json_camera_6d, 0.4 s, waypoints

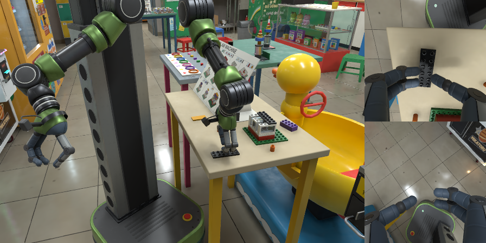R -353 119 711, -6 100 5, -95 -7 30, 30, tips 0 -24 130, 12 23 131, -12 23 131. L 148 90 924, 3 89 46, -18 -45 87, 19, tips 0 19 130, 12 -18 131, -12 -17 130. Base. Camera 542, -3 -89 -46
{"right": {"position": [-0.353, 0.119, 0.711], "rotation": [-0.299, 0.034, -0.954, -0.952, -0.075, 0.296], "gripper": 0.030, "thumb": [0.000, -0.024, 0.130], "index": [0.012, 0.023, 0.131], "middle": [-0.012, 0.023, 0.131]}, "left": {"position": [0.148, 0.090, 0.924], "rotation": [-0.982, 0.114, -0.147, -0.183, -0.448, 0.875], "gripper": 0.019, "thumb": [0.000, 0.019, 0.130], "index": [0.012, -0.018, 0.131], "middle": [-0.012, -0.017, 0.130]}, "base": [0.000, 0.000, 0.000]}

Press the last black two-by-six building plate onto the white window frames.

{"right": {"position": [-0.353, 0.119, 0.711], "rotation": [-0.299, 0.034, -0.954, -0.952, -0.075, 0.296], "gripper": 0.030, "thumb": [0.000, -0.024, 0.130], "index": [0.012, 0.023, 0.131], "middle": [-0.012, 0.023, 0.131]}, "left": {"position": [0.150, 0.109, 0.933], "rotation": [-0.983, 0.114, -0.147, -0.183, -0.449, 0.875], "gripper": 0.019, "thumb": [0.000, 0.019, 0.130], "index": [0.012, -0.018, 0.131], "middle": [-0.012, -0.018, 0.131]}, "base": [0.000, 0.000, 0.000]}
